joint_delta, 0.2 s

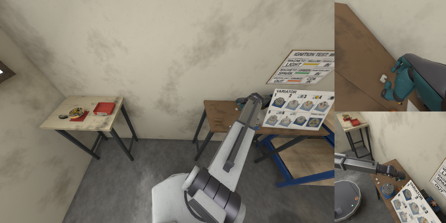R joints 49 86 228 20 -54 -50, 616 -568 31, -5 -17 -99, 99 -16 -2, 13, tips 17 25 104, 17 70 105, 6 36 86, -8 31 78, -18 32 70. Torso joints 643. Base. Camera 31 158 760, 65 -9 -75, -14 -99 0

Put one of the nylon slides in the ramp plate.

R499494495504523475499t500500500i500500500m500500500r500500500l500500501
